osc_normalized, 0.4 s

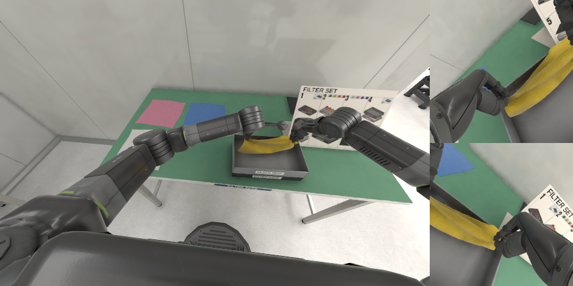R 510 -298 142, 1 0 -100, 99 10 1, 0, tips 17 35 123, 24 45 124, 5 39 121, -10 43 56, -22 42 51. L 504 -92 141, 2 0 -100, -100 7 -2, 0, tips 18 -33 123, 25 -46 124, 5 -40 122, -10 -43 56, -22 -42 51. Base. Head 6 52. Camera 69 5 630, 61 7 -79, 10 -99 0

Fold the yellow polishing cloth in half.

[-0.041, -0.005, -0.022, 0.000, 0.000, 0.000, 1.00, 0.000, 0.000, 0.000, 0.000, 0.000, 0.000, 0.000, 0.000, 0.000, 0.000, 0.000, 0.000, 0.000, 0.000, 0.000, -0.042, 0.000, -0.019, 0.000, 0.000, 0.000, 1.00, 0.000, 0.000, 0.000, 0.000, 0.000, 0.000, 0.000, 0.000, 0.000, 0.000, 0.000, 0.000, 0.000, 0.000, 0.000, 0.000, 0.000, 0.000, 0.000, 0.000]
